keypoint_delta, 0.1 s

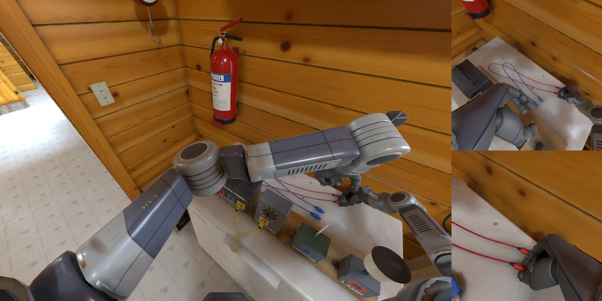R 540 672 383, -34 94 6, 33 6 94, 2, tips 15 33 125, 16 58 127, 7 43 74, -10 40 66, -21 39 60. L 335 364 263, 59 78 -19, 30 -44 -85, 26, tips 15 -27 124, 24 -68 125, 6 -67 125, -10 -40 66, -22 -39 60. Base. Head 0 42. Camera 688, 0 67 74, 100 0 0

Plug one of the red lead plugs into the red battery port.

R500502500501500503498499494t501514495i502485494m500500497r500500497l501500497 L500500500502498497499502504t500500500i500500500m500500500r500500500l501500499 B500500500 E500500
